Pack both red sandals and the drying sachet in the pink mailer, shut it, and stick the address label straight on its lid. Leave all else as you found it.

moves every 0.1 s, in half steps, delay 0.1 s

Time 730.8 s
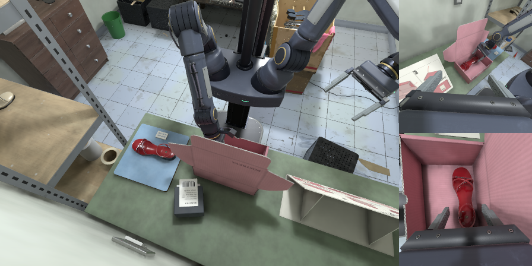C559 R514702339526590466464477410077e487588407 L602628347427561470458493590110e618567436

R417474548506500495500e428492533
R402490552506500495500e418502530
R400494553508500497500e424506528
R401498547509498496500e436510524
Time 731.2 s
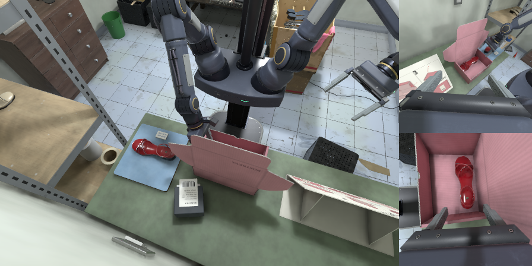C559 R498696348529591470463481409085e474583418 L602628347427561470458493590110e618568436

R397500543508498494500
R394504535508500494500
R394508531508500497500
R390512526508500497500
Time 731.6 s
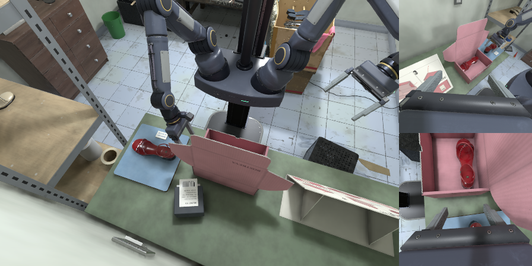C559 R477696356532591475463488408085e462584425 L602628347427561470458493590110e618568436

R390514518508498494500
R391516513508500494500
R393518509508500497500
R399518507508500497500
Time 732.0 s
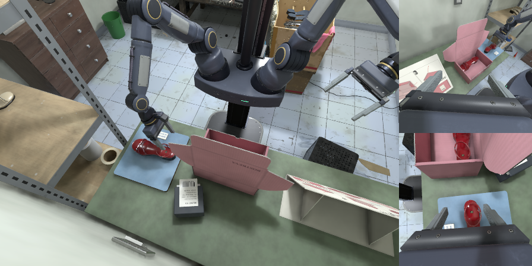C559 R455698359536591481464495407085e453589427 L602628347427561470458493590110e618568436

R405518505506498495500
R422514505505500496500
R446510504
R474506504
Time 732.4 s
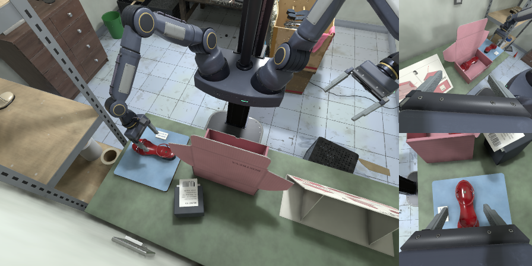C559 R437701360538591485464500407085e445597424 L602628347427561470458493590110e618568436

R491504504500500500500
hold
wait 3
R501502502
hold
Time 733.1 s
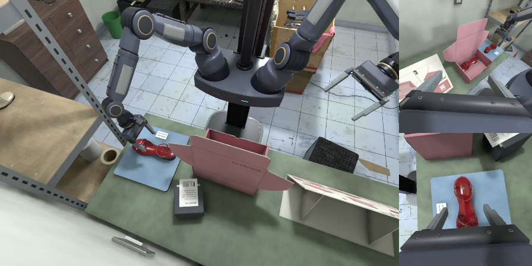C559 R435702360538591485464500407085e444599424 L602628347427561470458493590110e618568436

hold
hold
R510524503500498500500
R520550503500496500500
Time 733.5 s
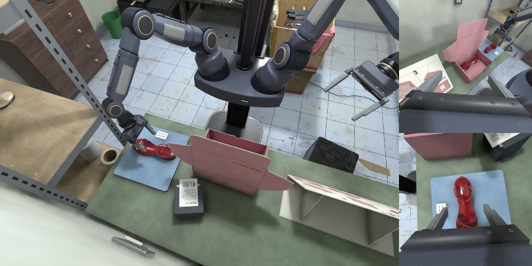C559 R435702359538591485464500407085e444599424 L602628347427561470458493590110e618568436

R520568503500496500500
R511570502
R507566502
R504560502
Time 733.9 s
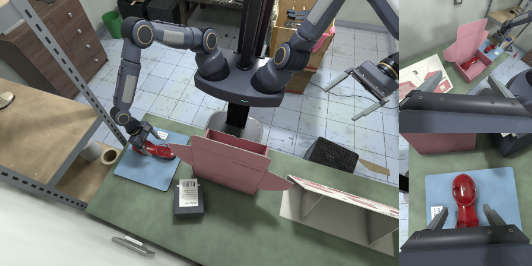C559 R438715359538591486466500406085e443605420 L602628347427561470458493590110e618568436

R501548502
R498536504
R498520504
hold
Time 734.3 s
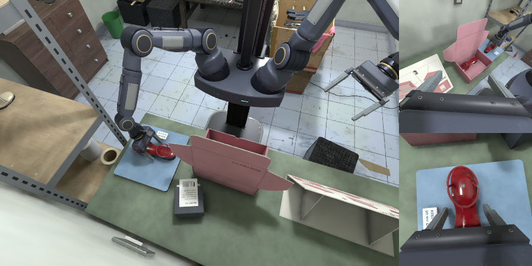C559 R438724359538591486466500406085e441611417 L602628347427561470458493590110e618568436

hold
R500502503500500500492
hold
hold
R501500504500500500492
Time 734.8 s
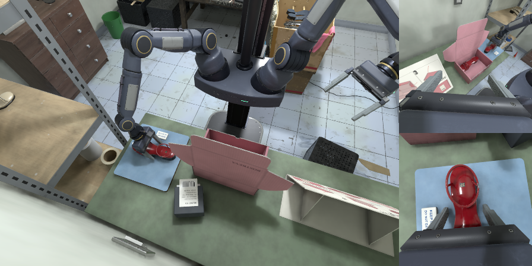C559 R438724359538591486466500406077e440612416 L602628347427561470458493590110e618568436

R501500504500500500492
R500502503500500500492
R500502503500500500492
hold
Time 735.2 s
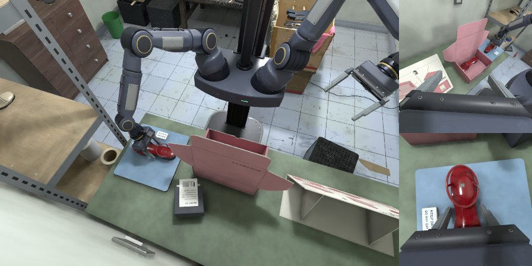C559 R438724359538591486466500406067e441612416 L602628347427561470458493590110e618568436

hold
R500502503500500500492
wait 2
R500476503
R502448503
R510420503
R520414507
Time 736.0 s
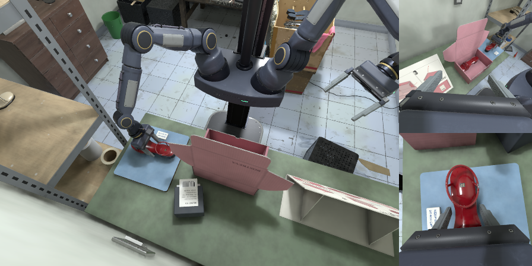C559 R439718359538591486466500406067e442608418 L602628347427561470458493590110e618568436

R543412508
R567420511
R581426513502500499500
R584428513
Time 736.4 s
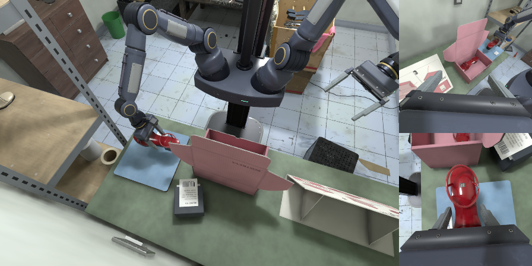C559 R449700360538592486466500406067e449595423 L602628347427561470458493590110e618568436

R584432513502500499500
R590434511502500499500
R595440508e535470511
R598450503502500499500
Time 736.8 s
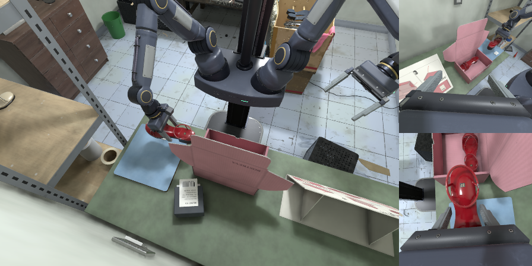C559 R467686362538592487465501406067e459583430 L602628347427561470458493590110e618568436

R599468497503502498500
R609482490
R611500486
R607512481
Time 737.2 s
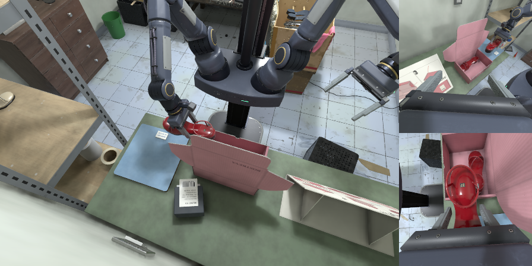C559 R488680360539592488465503407067e466578432 L602628347427561470458493590110e618567436

R603528479502500499500
R597538474
R596544472
R593546472
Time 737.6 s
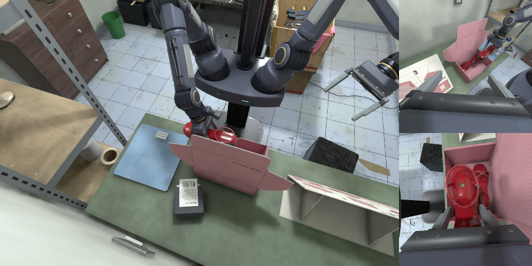C559 R510686355539592490465504407067e475579422 L602628347427561470458493590110e618567436

R592546473500502497500
R583542474
R565532480
R547524486500500500500
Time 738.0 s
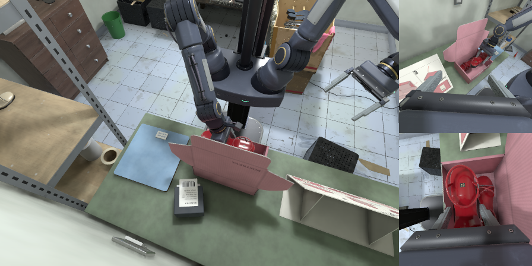C559 R528696348540591490464505407067e485585411 L602628347427561470458493590110e618567436

R521510495
hold
R498500504
R498500504
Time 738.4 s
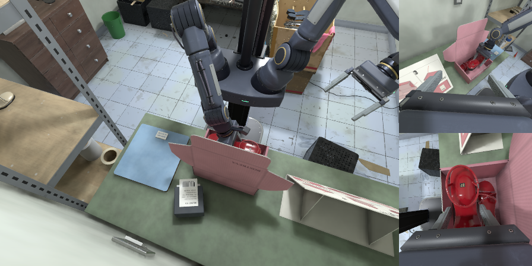C559 R532698347539591490464505407067e489588407 L602628347427561470458493590110e618567437

hold
hold
R499526506500500500490
R500552507
R501572509
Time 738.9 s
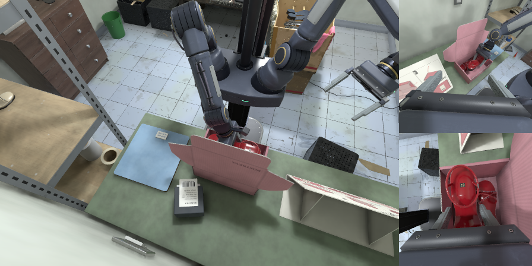C559 R532701347539591490464505407067e489589406 L602628347427561470458493590110e618567436

R500576507
R500572507
R499564506
R500554503
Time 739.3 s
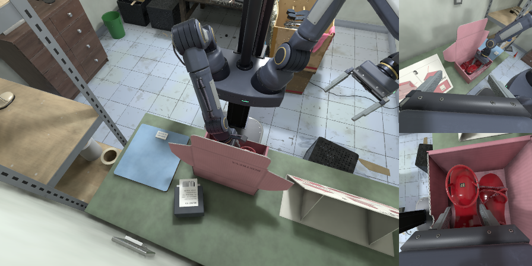C559 R533716348539591490464506407066e489598399 L602628347427561470458493590110e618567436

R500546503
R498538504
R498528504499500498511
R500518503
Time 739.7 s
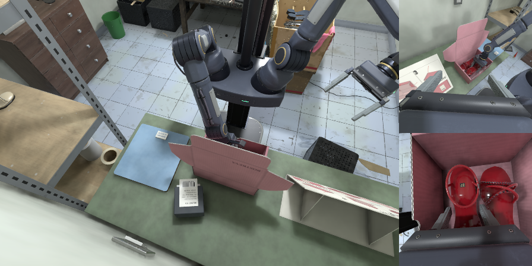C559 R533725348539591490464505407066e488605394 L602628347427561470458493590110e618567437

hold
hold
hold
R498500504
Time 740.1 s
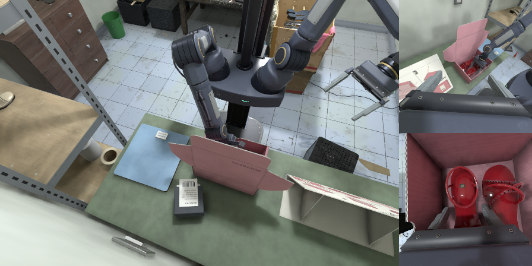C559 R533726348540591490464505407077e487607393 L602628347427561470458493590110e618567437

hold
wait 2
R489478505
R479456508498500501500e485478516
R474440509
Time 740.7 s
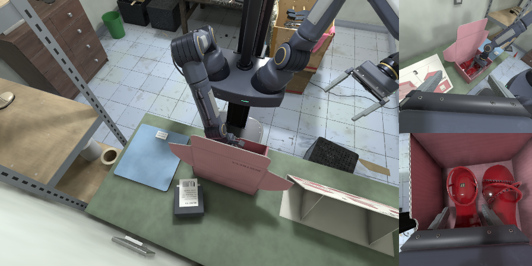C559 R531723348540591490464505407077e487606394 L602628347427561470458493590110e618567436

R477438509
R485426506
R489416505500500500507
R481420511500508500500
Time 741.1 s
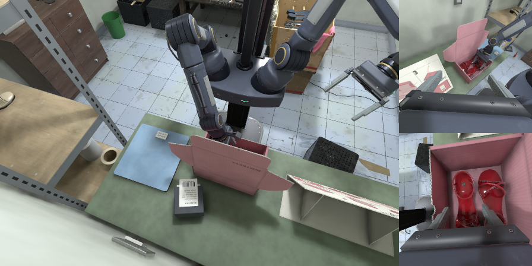C559 R528709349540591489464505407077e484595401 L602628347427561470458493590110e618568436

R461430518500520500500
R441458528498530501500
R429484532497536500500
R422498535497540500500
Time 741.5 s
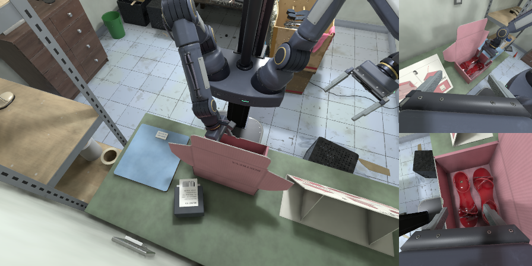C559 R519697353537591482450503413084e482584413 L602628347427561470458493590110e618568436

R420502533497540500500
R422502535496540501500
R422502535496538501500
R422502535497538502500
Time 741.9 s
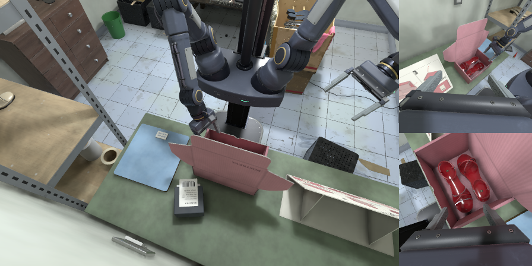C559 R503697360531590470428502431084e475580422 L602628347427561470458493590110e618568436

R422504535498540501500
R423506534497540500500
R422508535497540500500
R422510535496540501500
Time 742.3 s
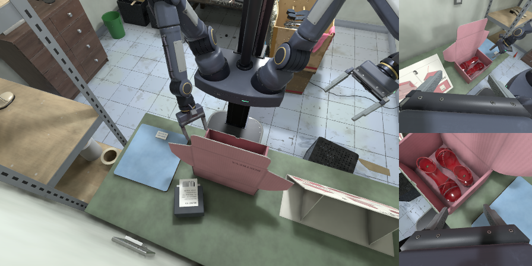C559 R487698366521590461411500454084e469577430 L602628347427561470458493590110e618568436

R424512535496540501500
R423514537496540501500
R424516535497540500500
R424516535497540500500
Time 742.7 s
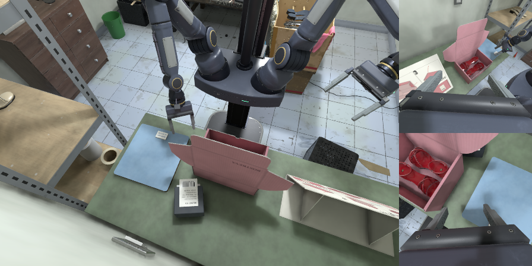C559 R472700373508589455402499480084e461578437 L602628347427561470458493590110e618568436

R425518537497540500500
R425518537496540501500
R427518536496540501500e471518504
R427518536497538500500e476516500
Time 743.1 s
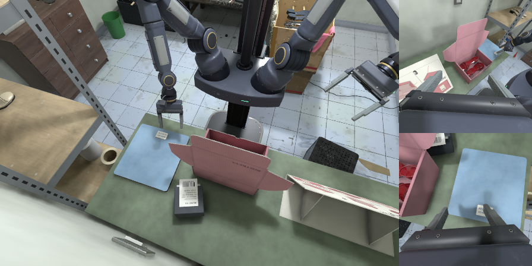C559 R457703380495588452400499509084e453581443 L602628347427561470458493590110e618568436

R435516533497534500500e477516499
R447514529498528501500e479516498
R462512523498520501500e485514493
R479508513
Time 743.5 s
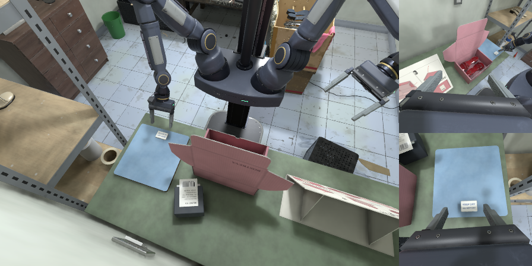C559 R445705385484587453405499531084e448583447 L602628347427561470458493590110e618567436

R490504507500504500500
R498502504
hold
hold
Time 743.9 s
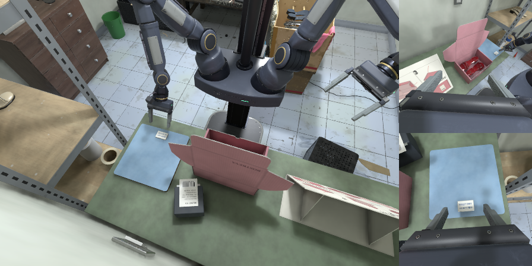C559 R443706386483587454406499534084e447583448 L602628347427561470458493590110e618567436

hold
R499504506
hold
hold
R498504504
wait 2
R498526497497500500497
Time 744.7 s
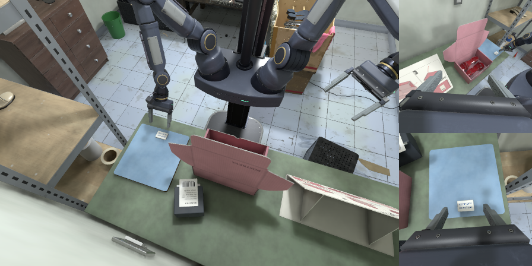C559 R443706386483587454406499534084e447584447 L602628347427561470458493590110e618567436

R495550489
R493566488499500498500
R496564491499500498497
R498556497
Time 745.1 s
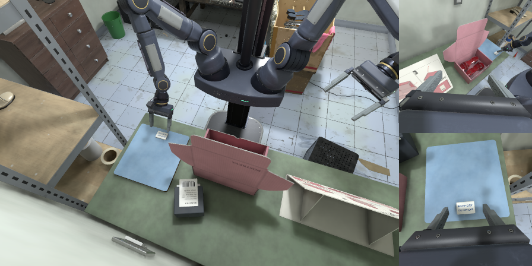C559 R442714384483587453406500534081e440592443 L602628347427561470458493590110e618567436

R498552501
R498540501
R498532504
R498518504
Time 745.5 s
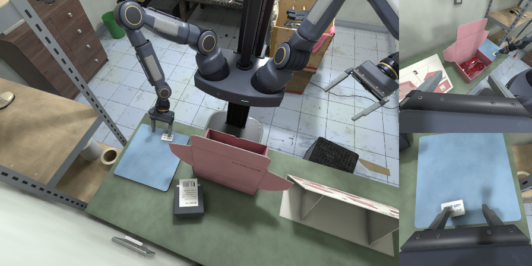C559 R442724383483586453406500534078e433602440 L602628347427561470458493590110e618567436

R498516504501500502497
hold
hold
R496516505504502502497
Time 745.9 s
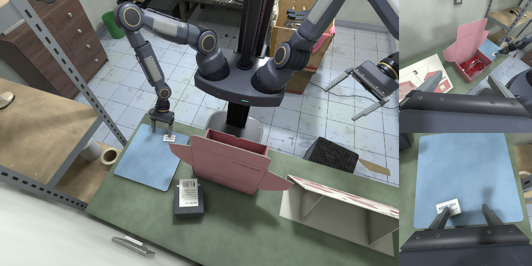C559 R442724383485586451406502533075e431603441 L602628347427561470458493590110e618567436

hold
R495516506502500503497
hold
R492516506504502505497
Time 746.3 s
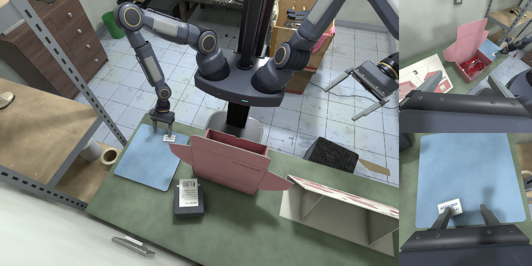C559 R443724382486586451406503533070e431604441 L602628347427561470458493590110e618567436

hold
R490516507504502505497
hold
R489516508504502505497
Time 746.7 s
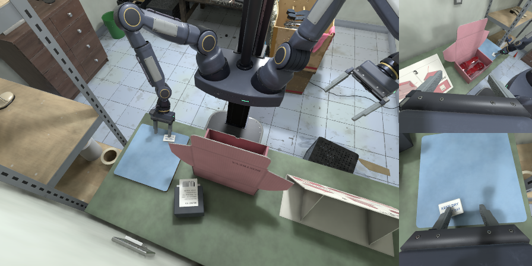C559 R443724382486586451405503532066e431604441 L602628347427561470458493590110e618567436

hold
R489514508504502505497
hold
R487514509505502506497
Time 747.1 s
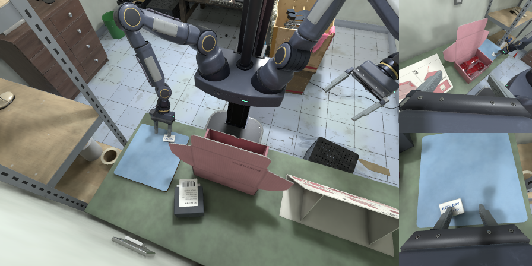C559 R443724382486586451405503532062e431604441 L602628347427561470458493590110e618567436

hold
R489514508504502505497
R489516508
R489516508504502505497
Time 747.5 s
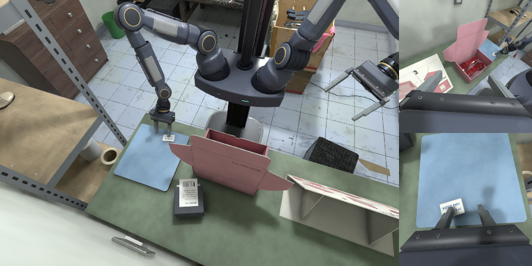C559 R443724382486586451405503532058e431604441 L602628347427561470458493590110e618567436

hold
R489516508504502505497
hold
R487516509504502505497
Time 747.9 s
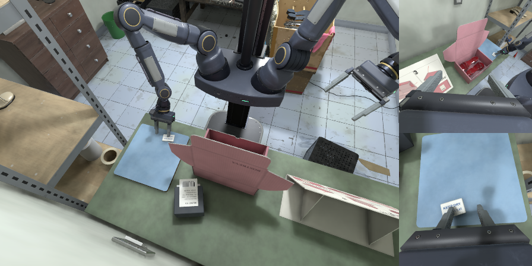C559 R443724382486586451405503532055e431604441 L602628347427561470458493590110e618567436

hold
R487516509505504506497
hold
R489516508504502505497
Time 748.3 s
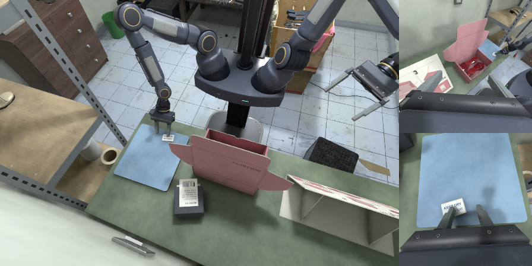C559 R443724382486586451405503532052e431604441 L602628347427561470458493590110e618567436

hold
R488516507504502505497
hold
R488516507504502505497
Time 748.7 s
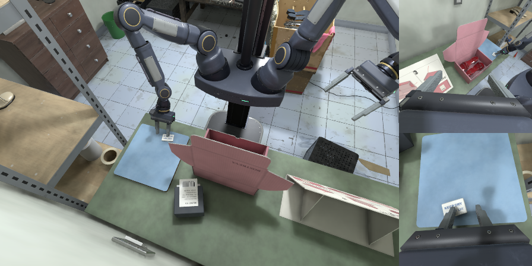C559 R443724382486586451405503532048e431604441 L602628347427561470458493590110e618567436

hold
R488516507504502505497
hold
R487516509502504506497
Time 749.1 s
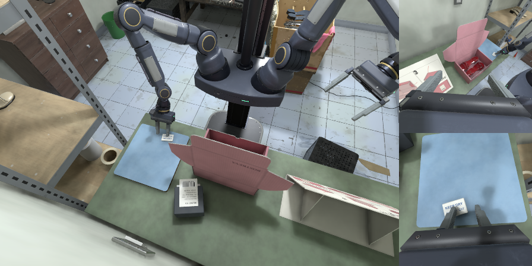C559 R443724382486586451405503532044e431603441 L602628347427561470458493590110e618567436

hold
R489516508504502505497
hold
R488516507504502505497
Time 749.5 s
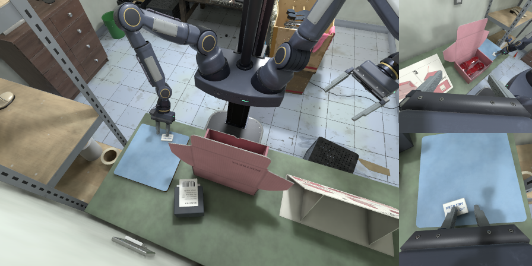C559 R443724382485586451405502532041e431604441 L602628347427561470458493590110e618567436

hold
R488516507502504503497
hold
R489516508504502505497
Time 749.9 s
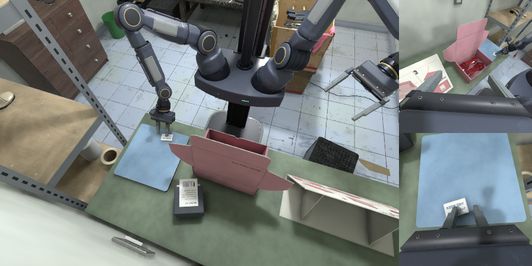C559 R443724382485586451405502532037e431604441 L602628347427561470458493590110e618567436

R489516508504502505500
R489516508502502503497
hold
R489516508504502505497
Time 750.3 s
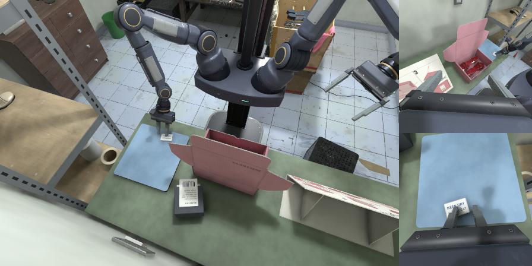C559 R443724382485586451405502532033e431604441 L602628347427561470458493590110e618567436

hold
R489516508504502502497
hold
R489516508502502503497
